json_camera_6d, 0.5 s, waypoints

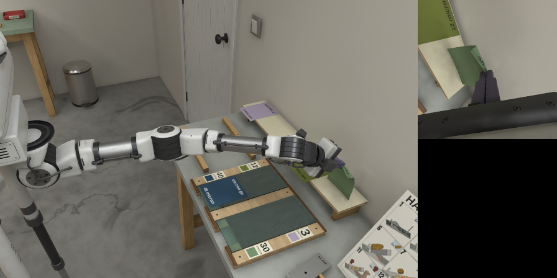R 401 76 1044, 79 22 58, 49 -79 -37, 0. Base. Camera 1732, 1 -79 -62
{"arm": {"position": [0.401, 0.076, 1.044], "rotation": [-0.376, -0.572, 0.729, 0.490, -0.791, -0.367], "gripper": 0.000}, "base": [0.000, 0.000, 0.000]}

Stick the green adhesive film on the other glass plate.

{"arm": {"position": [0.397, 0.078, 1.043], "rotation": [-0.383, -0.568, 0.729, 0.493, -0.793, -0.359], "gripper": 0.000}, "base": [0.000, 0.000, 0.000]}
